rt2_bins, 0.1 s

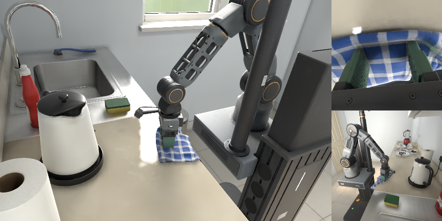R 65 379 14, 0 -1 -100, 95 -31 1, 60. Camera -525 713 557, 74 -40 -54, -44 -90 7

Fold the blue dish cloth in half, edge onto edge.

0 127 136 127 128 129 141 92
